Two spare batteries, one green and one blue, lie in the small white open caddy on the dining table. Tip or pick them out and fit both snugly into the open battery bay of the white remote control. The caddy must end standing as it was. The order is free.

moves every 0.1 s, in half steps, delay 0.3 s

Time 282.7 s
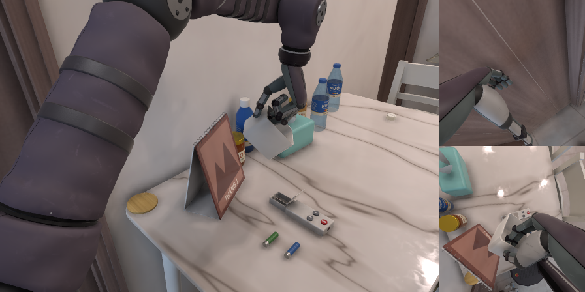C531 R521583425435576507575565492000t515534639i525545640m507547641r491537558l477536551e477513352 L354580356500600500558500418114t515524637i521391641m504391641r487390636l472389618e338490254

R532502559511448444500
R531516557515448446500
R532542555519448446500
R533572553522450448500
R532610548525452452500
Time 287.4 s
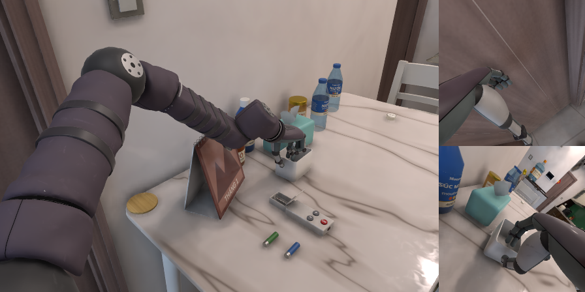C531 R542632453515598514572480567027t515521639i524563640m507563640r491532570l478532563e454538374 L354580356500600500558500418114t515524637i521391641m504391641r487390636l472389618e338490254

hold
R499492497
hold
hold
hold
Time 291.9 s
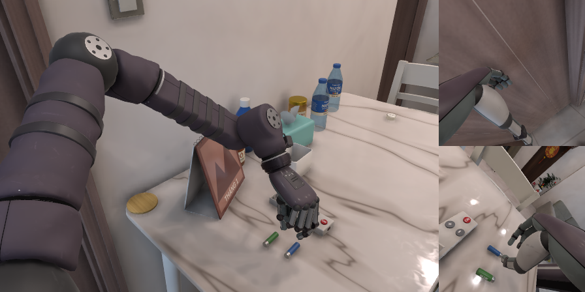C531 R533636381490599489572500430012t515522640i515562641m507535580r491532571l478532562e445535373 L354580356500600500558500418114t515524637i521391641m504391641r487390636l472389618e338490254

hold
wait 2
R503514499
R506532501
R506552501
R507560500500498500500
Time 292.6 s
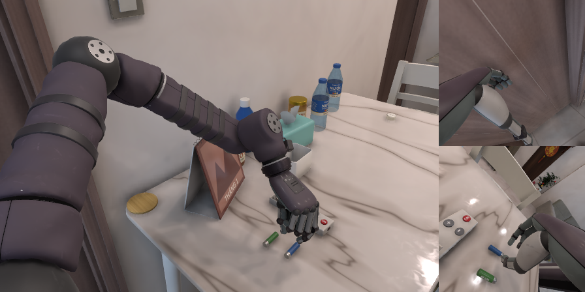C531 R533637381490599489571500430012t515522640i515562641m507535580r491532571l478532562e445536373 L354580356500600500558500418114t515524637i521391641m504391641r487390636l472389618e338490254

R504556500
R503546499
R501530498
hold
hold
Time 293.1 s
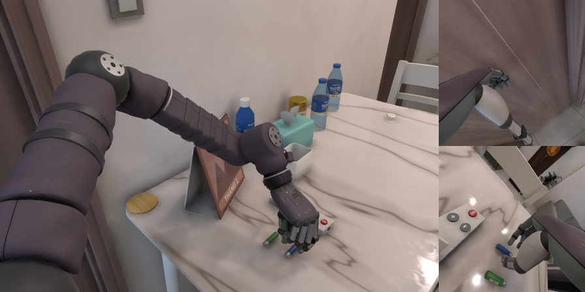C531 R534648382490599489572500431012t515522640i515562641m507535580r491532571l478532562e447543376 L354580356500600500558500418114t515524637i521391641m504391641r487390636l472389618e338490254

hold
hold
Rt500506500i500495500
hold
Ri500495500
Rt501505500i501494500
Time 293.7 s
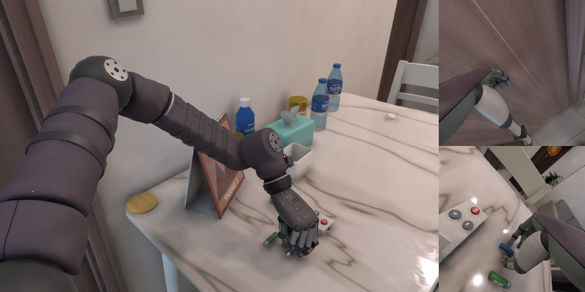C531 R534649382490599489572500431012t514521640i515561641m507535580r491532571l478532562e448544376 L354580356500600500558500418114t515524637i521391641m504391641r487390636l472389618e338490254

hold
Rt500504500i500494500
Rt500504500i500493499
Rt500505500i500492499
Rt501501500i501496499
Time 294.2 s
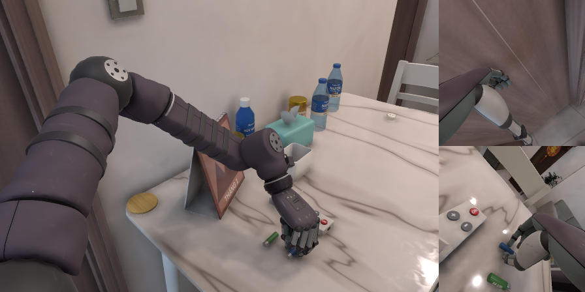C531 R535649381490599488572499431002t515529640i515558642m507535580r491532571l478532562e448545376 L354580356500600500558500418114t515524637i521391641m504391641r487390636l472389618e338490254

Rt501505498i502491497m500500498r500500498l500500499
Rt501510496i502486494m500500496r500500496l500500497
Rt501513496i502484494
Rm500500496r500500496l500500497
Rm500500496r500501496l500501497
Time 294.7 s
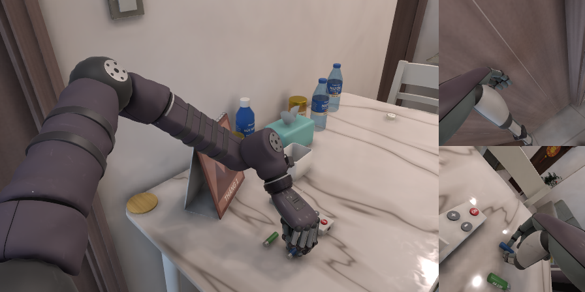C531 R535649381490599488572499431000t515531639i515556641m507535578r491532569l478532561e448545376 L354580356500600500558500418114t515524637i521391641m504391641r487390636l472389618e338490254

Rm500500496l500501497
Rm500500496r500501497l500501497
Rm500500496r500501497l500501497
hold
Rm500501496r500501497l500501498
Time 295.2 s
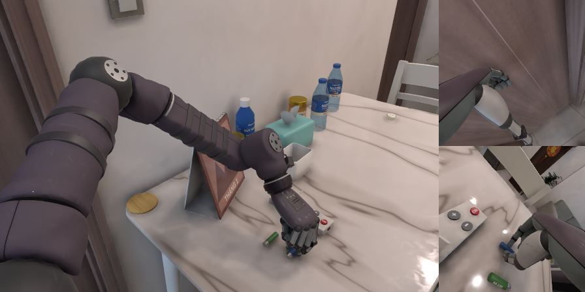C531 R535649381490599488572499431000t515532639i515555641m507535572r491533563l478533556e448545376 L354580356500600500558500418114t515524637i521391641m504391641r487390636l472389618e338490254

R496490500
R496466500m500501498r500501498l499501498
R495432509502492501500m500502499r500502498
R497390520502478501500t500508498i502490496l499501499
R497372536502460501500t500505499i501494498m500501500r500501500
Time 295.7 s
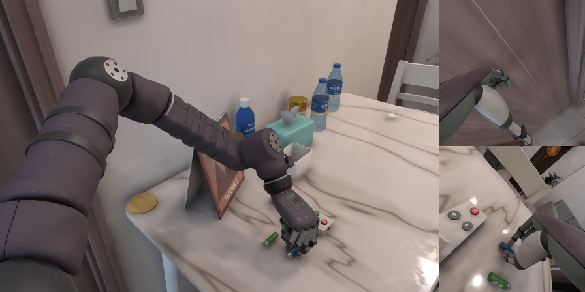C531 R534648382490599489572500431000t515531639i515555641m507536567r491535559l478534553e447544376 L354580356500600500558500418114t515524637i521391641m504391641r487390636l472389618e338490254

R496370552501444503500m500499501r500499501l500500501
R496392561501434503500m500499502r500499502
R494424567501428503500t500506498
R494456567502424501500t500507498i501492497
R494478567502424501500t500509497i501491496m500500499r500500499
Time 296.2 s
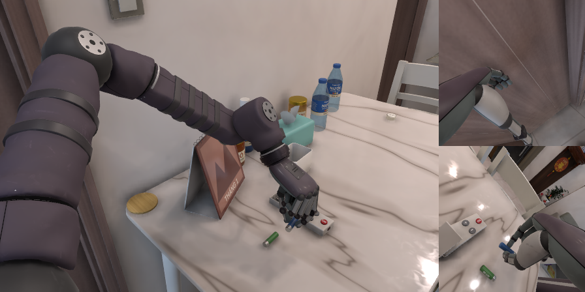C531 R534628389492599487587501451000t515530640i515555641m507537567r491536558l477535553e442529369 L354580356500600500558500418114t515524637i521391641m504391641r487390636l472389618e338490254

R493490569502422501500t501510497i502490496r500501499
R493496569501424503500t501511497i502489496l500501499
R492498570501424503500t501512497i502487495m500501499r500501499
R495498570501424503500t501513496
R494504567501424503500
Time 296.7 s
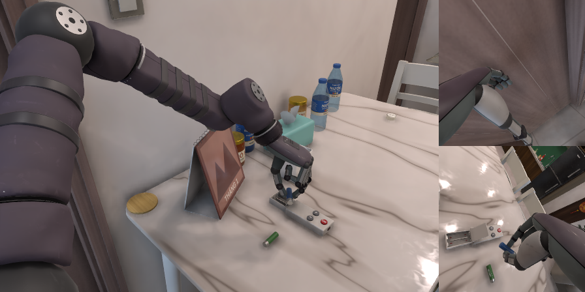C531 R533622402497599484600503498000t515531639i516555641m507537567r491536558l477535553e440522365 L354580356500600500558500418114t515524637i521391641m504391641r487390636l472389618e338490254

R495510565502426501500
R496516561502430501500
R495522553502438501500
R496520545502450501500
R496518533502462501500
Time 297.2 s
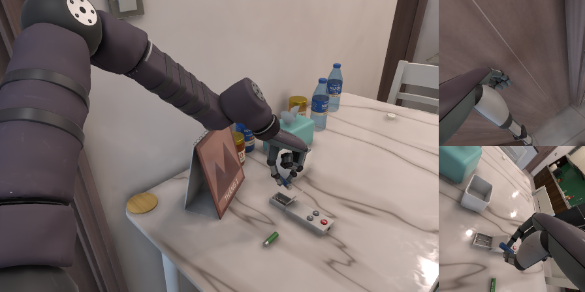C531 R533624415503599484589504545000t515531639i515555641m507538566r491537558l477536552e447518363 L354580356500600500558500418114t515524637i521391641m504391641r487390636l472389618e338490254

R498510522502474501500
Rt501508498i501490497
Rt501505499i501494498
Rm500499501r500499501l500499501
R498498499m500499502r500499502
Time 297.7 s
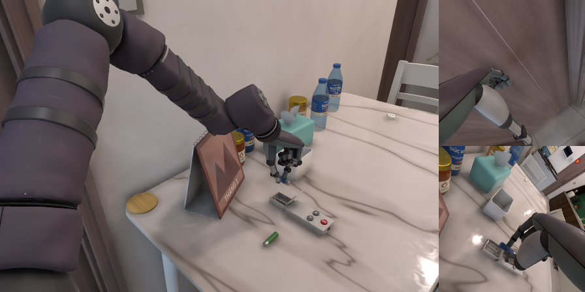C531 R532627422507599485575505566000t515531639i515555641m507538566r491537558l477536552e454517362 L354580356500600500558500418114t515524637i521391641m504391641r487390636l472389618e338490254

Ri500494497l500499502
hold
hold
hold
R501522498
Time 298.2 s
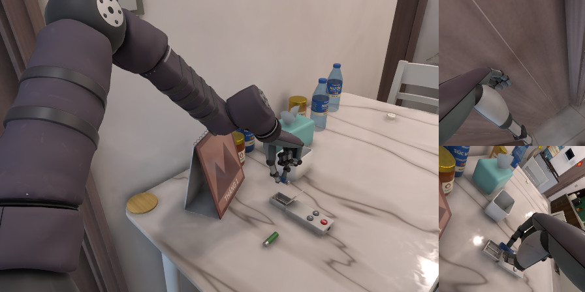C531 R533627422507599486574505567000t515531639i515555641m507537568r491536559l477535554e454517362 L354580356500600500558500418114t515524637i521391641m504391641r487390636l472389618e338490254

R501548498500502500500
R501572498
R501582498
R501574498500502500500
R499560497
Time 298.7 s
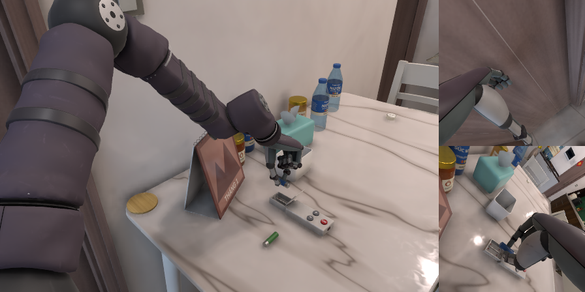C531 R533633422506599485574505567000t515531639i515555641m507537568r491536559l477535554e454521365 L354580356500600500558500418114t515524637i521391641m504391641r487390636l472389618e338490254

R499538497
hold
hold
hold
hold
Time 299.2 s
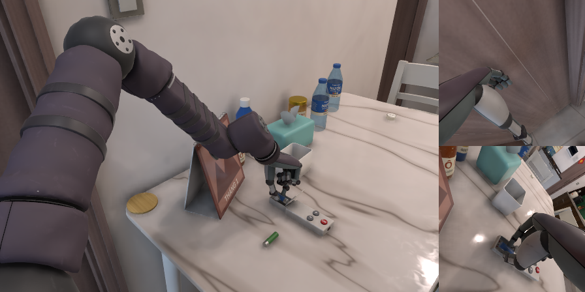C531 R533644422506599485575505566000t515531639i515555641m507537568r491536559l477535554e453529370 L354580356500600500558500418114t515524637i521391641m504391641r487390636l472389618e338490254

Rt500505499i500496499m500500501
Rt500502500i500499500m500500501
Rt500499500i500501500m500500499
Rt500497500i500503500m500500499
Rt500497500
hold
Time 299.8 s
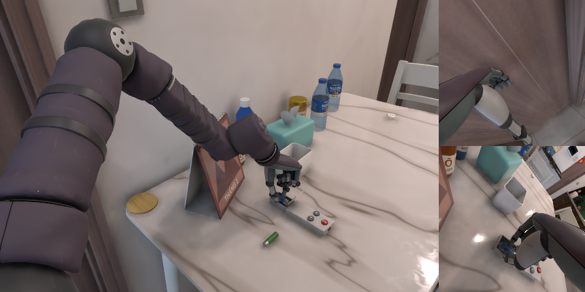C531 R533644422506599485575505566001t515530640i515556641m507537569r491536559l477535554e453529370 L354580356500600500558500418114t515524637i521391641m504391641r487390636l472389618e338490254

Rt500498500m500499505r500498504l500499503
Rm500499507r500498506l501498505
R499494497t500495500i501503500m500499509r500499507l501498506
R497478498m500500503r500498506l501498505
R490460496t500495500i500504500m499500503l500499503
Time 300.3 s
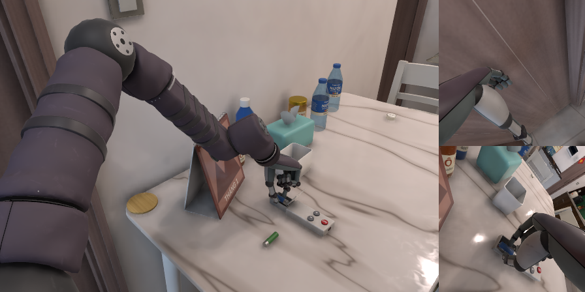C531 R533644422506599485575505566006t515527640i514559641m507536572r491534563l477533557e453529370 L354580356500600500558500418114t515524637i521391641m504391641r487390636l472389618e338490254

R474450496498500503500t500495500i500504500m499500503r500499503
R460454492497500505500l500500501
R461476495m500500502
R473498495m500500501
R486508496
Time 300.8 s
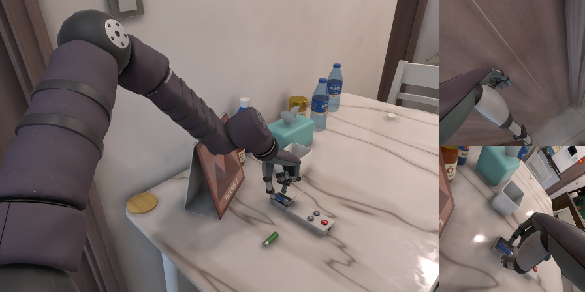C531 R530638422505599485575506566016t515519640i515564641m506535579r491532570l478532562e452524367 L354580356500600500558500418114t515524637i521391641m504391641r487390636l472389618e338490254

hold
hold
R499498497502498501500
hold
hold
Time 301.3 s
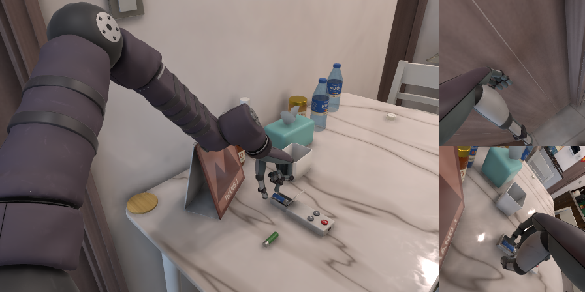C531 R526639421504599484575508566017t515519640i515565641m506535580r491532570l478532562e450523367 L354580356500600500558500418114t515524637i521391641m504391641r487390636l472389618e338490254

hold
hold
R499508497
R499516497
R499524497
R501526498
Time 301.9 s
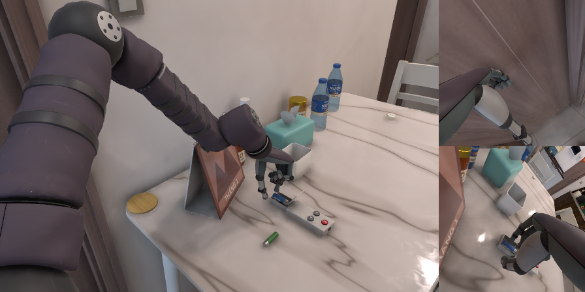C531 R526639421504599485574508567017t515519640i515565641m506535580r491532570l478532562e451523366 L354580356500600500558500418114t515524637i521391641m504391641r487390636l472389618e338490254

R501526498
R499524497
R499516497
R499510497i499502500
hold
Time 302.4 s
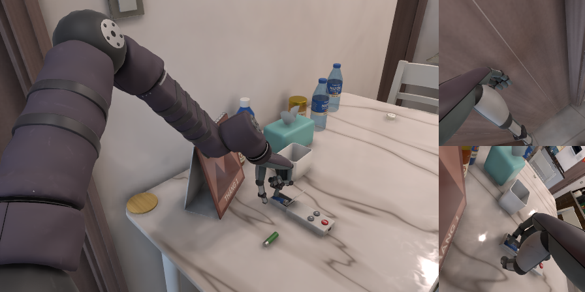C531 R527644421504599485574507567016t515519640i515564640m506535580r491532570l478532562e451527369 L354580356500600500558500418114t515524637i521391641m504391641r487390636l472389618e338490254

hold
Ri500504502
hold
Ri500505502
R496498495i500506502
R494490494
R493474496i499507503
R497458493
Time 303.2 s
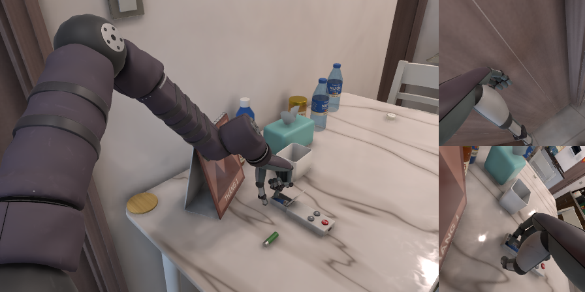C531 R527644422504599485574507567016t515519640i515563639m506535580r491532570l478532562e450528369 L354580356500600500558500418114t515524637i521391641m504391641r487390636l472389618e338490254

R508454486i500501500
R520460475i500497499
R530478467i501496499
R534494467i500497499
R527506472
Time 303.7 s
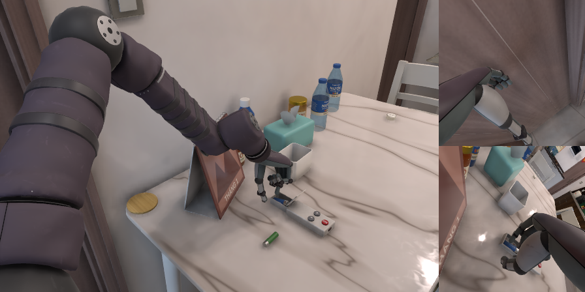C531 R526639420504599485574507567019t515519640i515569642m506535580r491532570l478532562e451523366 L354580356500600500558500418114t515524637i521391641m504391641r487390636l472389618e338490254

R516512482
R505510491
hold
hold
hold
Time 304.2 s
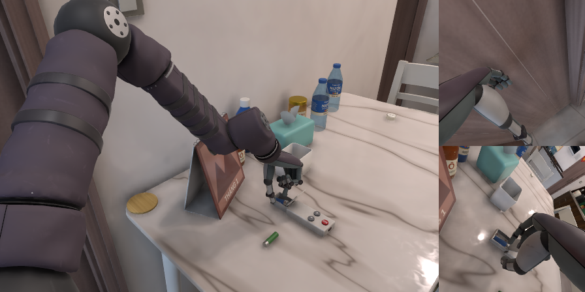C531 R531639416504599485574508567017t515518640i515565641m506535580r491532570l478532562e454522365 L354580356500600500558500418114t515524637i521391641m504391641r487390636l472389618e338490254

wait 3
R502500497500502500500
R503504495500504500500
R505510496
R502516497500504500500
R501520498
R499520497
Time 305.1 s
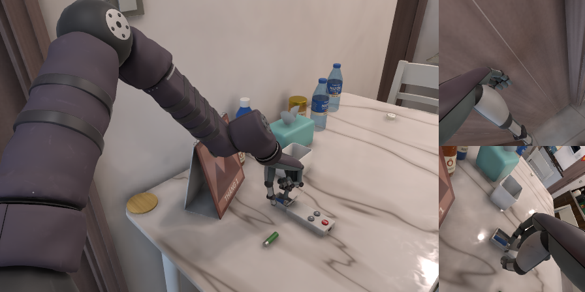C531 R532640415504599484575508566017t515518640i515565641m506535580r491532570l478532562e454523366 L354580356500600500558500418114t515524637i521391641m504391641r487390636l472389618e338490254

hold
hold
hold
hold
hold
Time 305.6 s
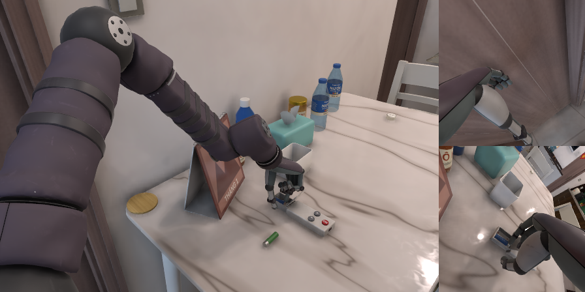C531 R532643415504599485576507565017t515518640i515564640m506535580r491532570l478532562e454526368 L354580356500600500558500418114t515524637i521391641m504391641r487390636l472389618e338490254

R499508497i501502501
R499516497
R498522496
R498522496i500502501
R496522495
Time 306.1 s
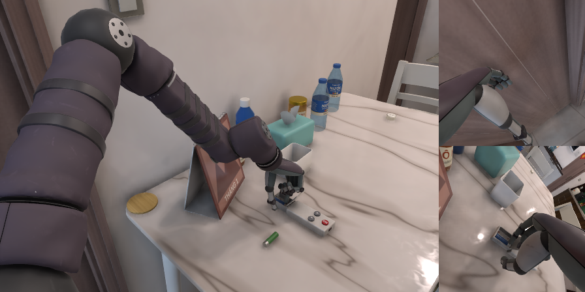C531 R532644415504599484576507565017t515518640i515565640m506535580r491532570l478532562e454526368 L354580356500600500558500418114t515524637i521391641m504391641r487390636l472389618e338490254

R496520495
Ri499506503
Ri499508504
Ri499509505
Ri499511505
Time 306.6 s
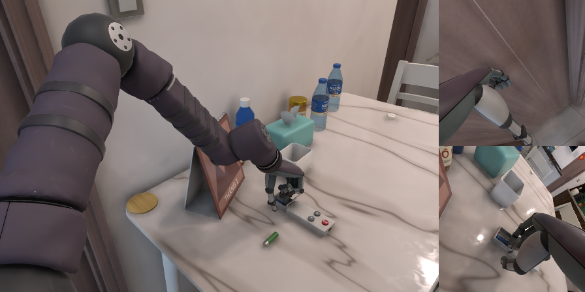C531 R532645416504599486576506565014t515519640i515560639m506535580r491532570l478532562e454528369 L353580356500600500558500418114t515524637i521391641m504391641r487390636l472389618e338490254

R495518492i499512505
R495518492i499513505
R495512492i499514505
R494506491i499515505
R494498491i499515505
R494490491i500515504
R495478492i500514503
R499462494i500512502
R500444496i500496498
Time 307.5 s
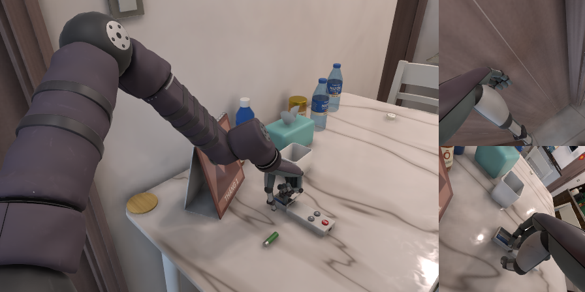C531 R532644416504599485576506565016t515519640i515564642m506535580r491532570l478532562e453526368 L353580356500600500558500418114t515524637i521391641m504391641r487390636l472389618e338490254

R500432496i500490497
R499436497i500490497
R499448497
R499466497
hold
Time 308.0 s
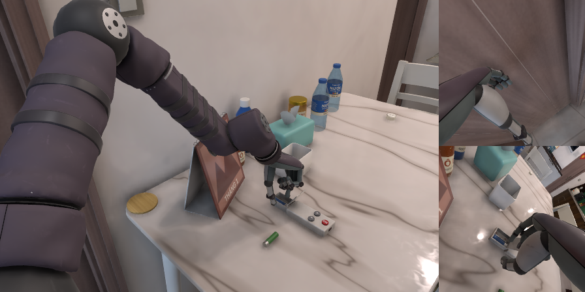C531 R531636415503599484576508565019t515518640i515569642m506535580r491532570l478532562e453519364 L354580356500600500558500418114t515524637i521391641m504391641r487390636l472389618e338490254

hold
hold
hold
hold
hold
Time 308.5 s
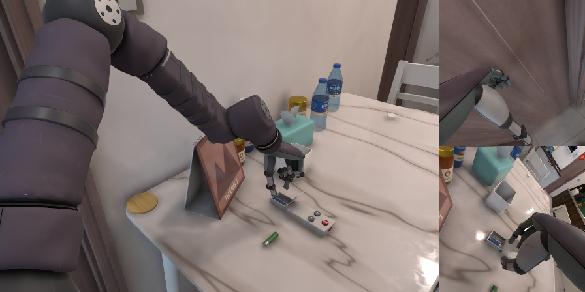C531 R531631415503599484576508565017t515518640i515566641m506535580r491532570l478532562e454517362 L354580356500600500558500418114t515524637i521391641m504391641r487390636l472389618e338490254

R498478496500496500500i500498500
R497462493500490500500t500505499i500494498m500500499r500500499l500500499
R493464484502474501500t500501500i500498500m501500500r500499500l499500500
R491480473503458499500t500506499i500494498m500500499r500500498l500500499
R487496464504442500500t500501500i500500501m500500501r500500501l500500501
R487504459506434501500t501506499i501494499m500500499r500501499l500500499
R487506457505430503500t500501500i500500501m500500501r500500501l500500501e599454422
